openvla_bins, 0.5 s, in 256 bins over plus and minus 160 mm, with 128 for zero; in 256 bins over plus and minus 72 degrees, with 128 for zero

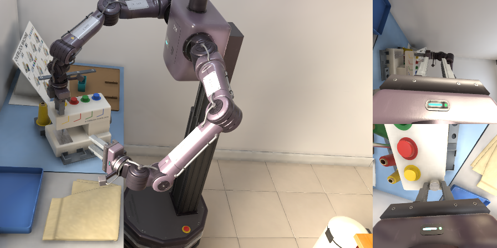R -531 -62 1643, -18 77 62, 58 59 -56, 33. L -312 64 1311, -77 -50 41, 18 -78 -60, 32. Base. Camera 1282, 18 -77 -61

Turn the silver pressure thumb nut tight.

128 128 129 147 49 65 92 128 128 128 128 128 128 75 128 128 128
